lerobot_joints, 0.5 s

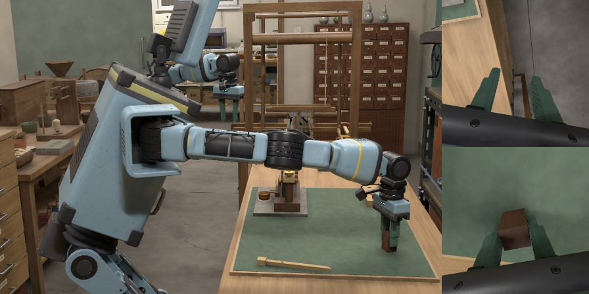R joints 116 35 -110 39 -75 77 3, 655 -434 43, 0 -1 -100, 0 100 -1, 33. L joints 144 67 -98 114 106 -102 -87, 428 349 261, 0 1 -100, -71 70 0, 41. Torso joints 401. Base. Camera -154 -1716 671, 25 94 -24, 96 -26 -3
{"right_j1.pos": 115.8, "right_j2.pos": 34.6, "right_j3.pos": -109.7, "right_j4.pos": 38.9, "right_j5.pos": -74.8, "right_j6.pos": 76.6, "right_j7.pos": 3.0, "right_grip.pos": 30, "left_j1.pos": 144.1, "left_j2.pos": 67.5, "left_j3.pos": -97.6, "left_j4.pos": 113.9, "left_j5.pos": 106.2, "left_j6.pos": -101.9, "left_j7.pos": -87.0, "left_grip.pos": 37, "t1.pos": 401.0, "forward.pos": 0.0, "left.pos": 0.0, "turn_left.pos": 0.0}

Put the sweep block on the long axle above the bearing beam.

{"right_j1.pos": 118.4, "right_j2.pos": 36.2, "right_j3.pos": -110.0, "right_j4.pos": 44.3, "right_j5.pos": -75.6, "right_j6.pos": 77.6, "right_j7.pos": 6.8, "right_grip.pos": 0, "left_j1.pos": 144.1, "left_j2.pos": 67.6, "left_j3.pos": -97.6, "left_j4.pos": 114.0, "left_j5.pos": 106.2, "left_j6.pos": -101.9, "left_j7.pos": -87.0, "left_grip.pos": 37, "t1.pos": 401.1, "forward.pos": 0.1, "left.pos": 0.1, "turn_left.pos": 0.0}
